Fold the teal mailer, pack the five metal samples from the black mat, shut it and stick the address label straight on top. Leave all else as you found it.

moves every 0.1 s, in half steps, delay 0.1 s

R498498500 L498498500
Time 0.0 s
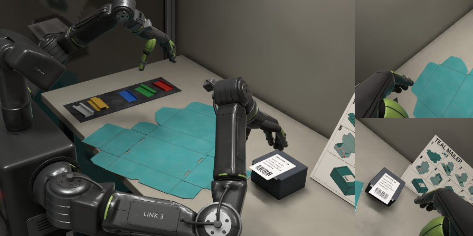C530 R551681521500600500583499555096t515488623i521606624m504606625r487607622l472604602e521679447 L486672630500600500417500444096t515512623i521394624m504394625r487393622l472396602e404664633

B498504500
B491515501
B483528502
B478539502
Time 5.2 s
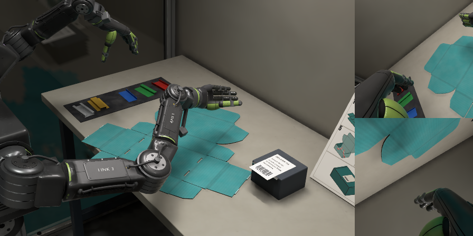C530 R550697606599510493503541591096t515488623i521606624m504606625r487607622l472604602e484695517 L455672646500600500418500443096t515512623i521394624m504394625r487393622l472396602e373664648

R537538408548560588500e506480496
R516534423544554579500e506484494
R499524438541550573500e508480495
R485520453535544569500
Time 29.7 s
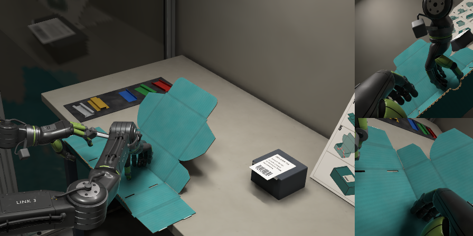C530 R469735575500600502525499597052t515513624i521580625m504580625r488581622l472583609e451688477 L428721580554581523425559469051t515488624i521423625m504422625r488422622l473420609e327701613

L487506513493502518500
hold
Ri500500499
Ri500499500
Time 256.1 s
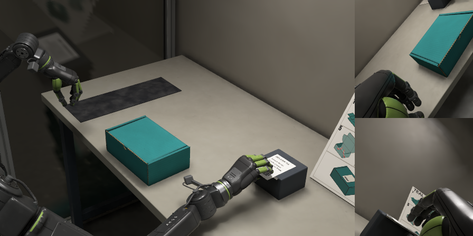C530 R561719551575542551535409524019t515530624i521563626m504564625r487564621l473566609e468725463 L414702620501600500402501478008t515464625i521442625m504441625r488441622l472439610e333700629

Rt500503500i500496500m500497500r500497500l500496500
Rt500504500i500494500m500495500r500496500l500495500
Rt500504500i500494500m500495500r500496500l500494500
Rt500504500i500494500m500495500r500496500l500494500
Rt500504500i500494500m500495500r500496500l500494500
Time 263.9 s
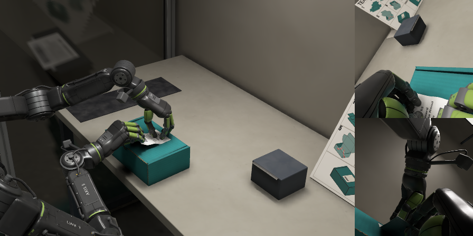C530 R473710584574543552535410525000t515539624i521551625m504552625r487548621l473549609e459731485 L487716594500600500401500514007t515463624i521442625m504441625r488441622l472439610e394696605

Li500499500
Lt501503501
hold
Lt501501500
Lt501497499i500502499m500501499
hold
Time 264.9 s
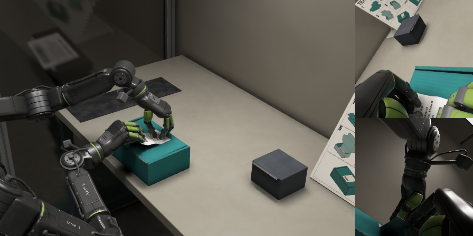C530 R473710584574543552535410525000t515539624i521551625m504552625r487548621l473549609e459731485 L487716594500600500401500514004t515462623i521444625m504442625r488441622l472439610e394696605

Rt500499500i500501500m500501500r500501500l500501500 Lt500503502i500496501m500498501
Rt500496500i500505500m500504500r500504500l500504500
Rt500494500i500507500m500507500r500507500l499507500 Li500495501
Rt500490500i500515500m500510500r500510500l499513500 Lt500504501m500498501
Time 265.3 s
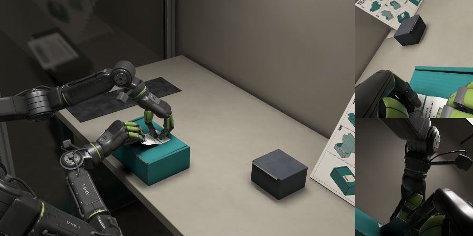C530 R473710584574543552535410525000t515537624i521550625m504553625r487549621l473550609e459731485 L487716594500600500401500514004t515462624i521443625m504443625r488441622l472439610e394697605

Rt500490500i500510499l500510500 Lt500504501i501497501m500498501
Rt500492499r500509501l499508500 Lt500505500i501497501
Rt500495500l500505500 Lm500498501
Rt500498500 Lt499504500m500498501
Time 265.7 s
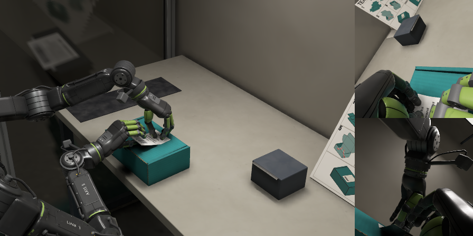C530 R473710584574543552535410525023t515525624i521563625m504563625r487562622l472564609e459731485 L487716594500600500401500514008t515464624i521441625m504442625r488441622l472439610e394696605

Rt500501500r500501500 L498498498500500500500t500503501
Lt500502501i500498501
Rt500503500 Lm500498501
Lt500501501
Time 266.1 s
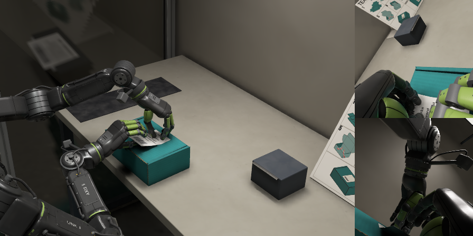C530 R473710585574543552535410525023t515525624i521563625m504563625r487564622l472566609e459731485 L487716594501600500401501513011t515467624i521440626m504441626r488441622l472439610e394696605

Rt500503500 Lt500500501
L498500500i499500500
R498500498t500502500 L498504502t501500500i500501500
Rt500502500 L498508504500502502500i500502499m500501499
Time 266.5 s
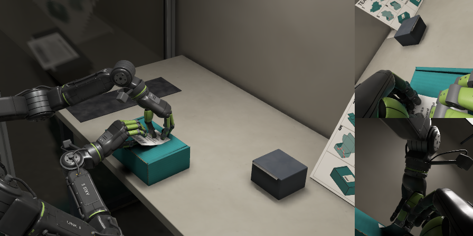C530 R473710584574543552535410525021t515527624i521563625m504563625r487564622l472566609e459731485 L487716594501600500401501513012t514466625i521440626m504440626r488441622l472439610e394696605

Lt501499499
R498498498
Rt499501500 Lm500501500
R498496498
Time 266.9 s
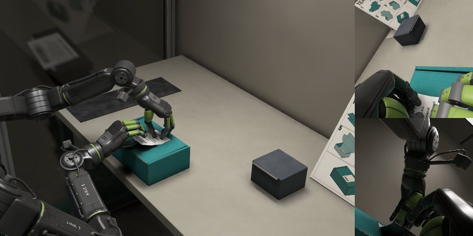C530 R473711584574543552535410525019t515529624i521563625m504563625r487564622l472566609e459732484 L487716595500600500401500514009t515465624i521442625m504441625r488441622l472439610e395696604

Rt499500500
R494494496
R481494485 Lt500499500
R466494475t499500500
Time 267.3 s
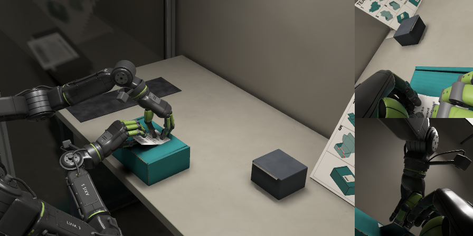C530 R472710584574543552535410525020t515528625i521563625m504563625r487564622l472566609e459732484 L487716595500600500401500514008t516466624i521442625m504442625r488441622l472439610e395696604

R458494471 Lt498499500i500499501m499499501
R456492471t499494499i500507500m500507500r500507500l500507500
R454492469t499494499e492508495 Lt497498500m500499500
R460488467496498506500t500492499i500508500m500508500r500508500l500508500 Lt496498500
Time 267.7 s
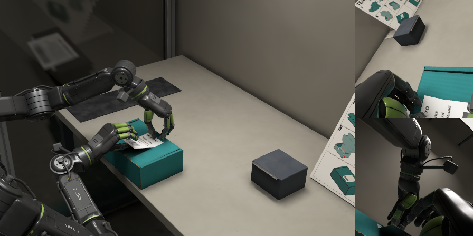C530 R464710578574542552535409525028t515523625i521567625m504567625r487567622l472570609e456735482 L487716594500600500401500514009t517466625i521441626m503442626r488441622l472439610e395696604

R480480470487494517500t500489500i500512500m500512500r500511500l501509500
R502474476478490526500t501493500r500510500
R524466480469486536500l500505500
R538464475463484539500t500502500i500499500m500499500r500500499l499501500e544452507 Li500500499
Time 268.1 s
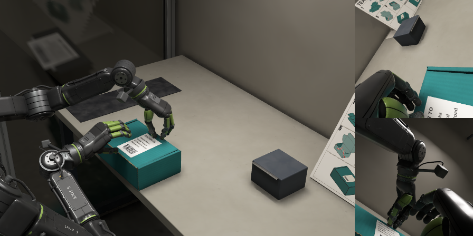C530 R461706572566555551543417534049t515514624i521578625m504578625r487578622l473579609e458734482 L487716594500600500401500514008t515464625i521441626m504441625r488441622l472439610e395696604

R541470461463482537500i500498500r500498500e549448492 Lt497500499
R544478445465482534500t500502500
R545486429466482528500
R546492419468480526500 Lt497500500
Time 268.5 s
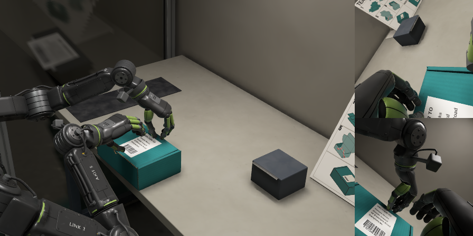C530 R469701563540583539558444559047t515516624i521578625m504577625r487578622l472580609e467724480 L487716594500600500401500514008t515465624i521441625m504441625r488441622l472439610e395696604

R546496415468480524500
R546498413468482524500
R548498415468482524500e522456423
R548498417468482524500e522440415
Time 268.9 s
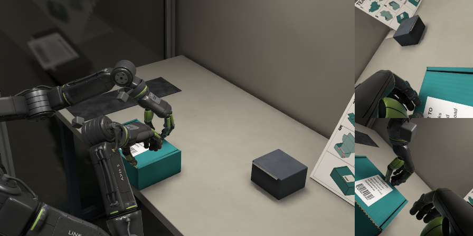C530 R481701542517597519555475580047t515516624i521578625m504577625r487578622l472580609e474713460 L487716594500600500401500514009t515465624i521441625m504441625r488441622l472439610e395696604

R546496415470482524500e516432413
R537496429476484520500e507448434
R519496463487492511500
R503498492
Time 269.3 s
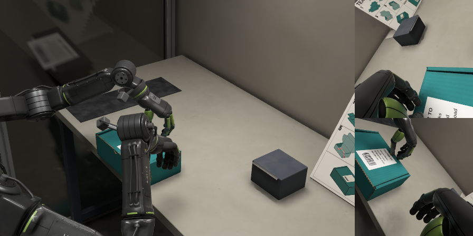C530 R489701525501600502547497588047t515516624i521578625m504577625r487578622l472580609e476704447 L487716594500600500401500514009t514465624i521441625m504441625r488441622l472439610e395696604

hold
hold
hold
hold
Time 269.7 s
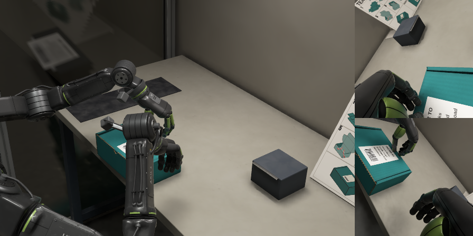C530 R489701524500600500546500589047t515516624i521578625m504577625r487578622l472580609e477703447 L487716594500600500401500514009t515465624i521441625m504441625r488441622l472439610e395696604

R498500504 Lt498499500
hold
R498500502
hold
hold
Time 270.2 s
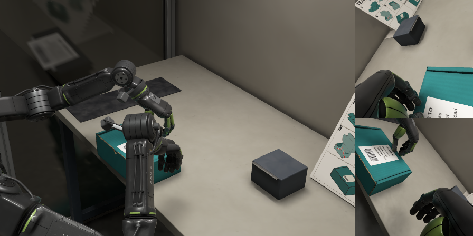C530 R489701525500600500546500589047t515516624i521578625m504577625r487578622l472580609e476703447 L487716594500600500401500514009t515465624i521441625m504441625r488441622l472439610e395696604

hold
hold
hold
hold
Lt499500500
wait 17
Lt498500500
hold
hold
hold
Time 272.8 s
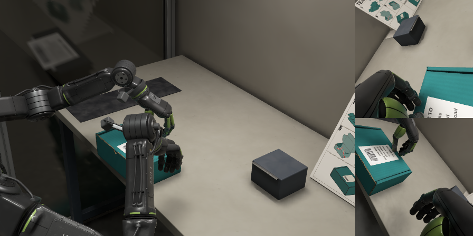C530 R489701525500600500546500589047t515516624i521578625m504577625r487578622l472580609e476703447 L487716594500600500401500514009t515465624i521441625m504441625r488441622l472439610e395696604

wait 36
Lt499500500
hold
hold
hold
hold
hold
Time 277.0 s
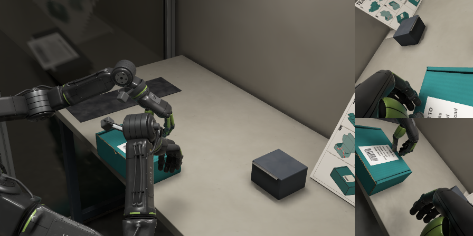C530 R489701525500600500546500589047t515516624i521578625m504577625r487578622l472580609e477703447 L487716594500600500401500514009t515465624i521441625m504441625r488441622l472439610e395696604

L475486488
L450468468
L429468451
L416484440t501500500
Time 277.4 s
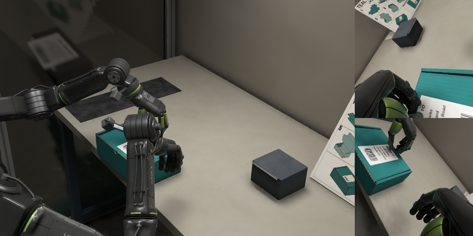C530 R490701525500600500546500589047t515516624i521578625m504577625r487578622l472580609e477703447 L478712588500600500401500514009t514465624i521441625m504441625r488441622l472439610e390699608

L420500444
L435514453
L458528469
L479532486
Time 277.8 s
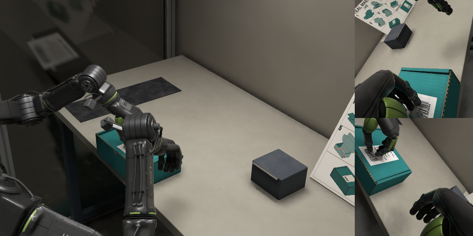C530 R489701525500600500546500589047t515516624i521578625m504577625r487578622l472580609e476703447 L465715578500600500401500514009t515465624i521441625m504441625r488441622l472439610e384706610

L502520504
L517504517
L526504524i500500501
L528504524t498499500
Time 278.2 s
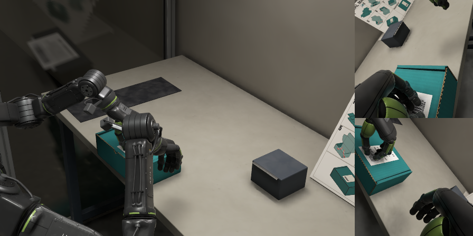C530 R489701524500600500546500589047t515516624i521578625m504577625r487578622l472580609e476703447 L467717579500600500401500514010t517466625i521441625m504442625r488441622l472439610e384707610

L526504524t497498500
L526504526
L526506526t497498499i500499500
L526506524t497498499i500498500
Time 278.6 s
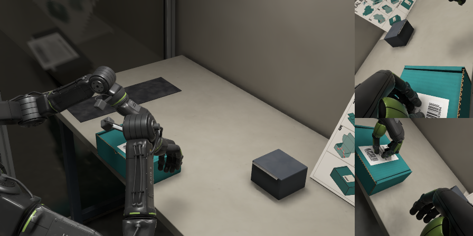C530 R489701524500600500546500589047t515516624i521578625m504577625r487578622l472580609e476703447 L473716584499600500401499514008t516465625i521443625m504442625r488441622l472439610e387704609

L528506524
L526506524
L515506517i500498501m500499501
Lt497499499i500497501
